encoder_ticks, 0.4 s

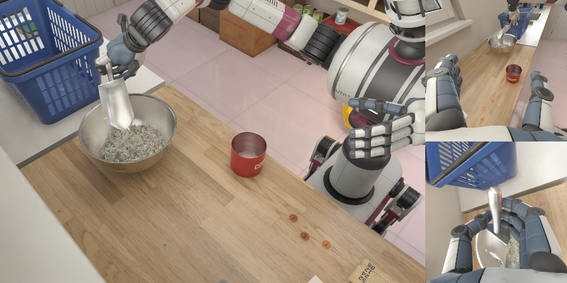R joints 147 55 56 83 72 94 34, 642 -555 224, 26 -60 -76, -90 14 -42, 9, tips 0 -14 144, 23 15 146, 0 12 147, -23 12 146. L joints 144 62 89 142 84 32 -54, 440 35 318, 50 -81 -29, -87 -47 -19, 126, tips 0 76 145, 23 -74 147, 0 -74 147, -23 -74 147. Torso joints 143. Camera 981 172 800, -47 -46 -75, -71 70 1
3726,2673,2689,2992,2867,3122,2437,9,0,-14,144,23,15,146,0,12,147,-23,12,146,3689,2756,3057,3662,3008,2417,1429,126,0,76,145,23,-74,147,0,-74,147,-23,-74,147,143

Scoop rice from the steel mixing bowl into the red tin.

3745,2670,2655,3021,2771,3062,2307,0,0,10,131,23,2,140,0,-3,140,-23,-1,140,3689,2756,3057,3662,3008,2417,1429,126,0,76,145,23,-74,147,0,-74,147,-23,-74,147,143
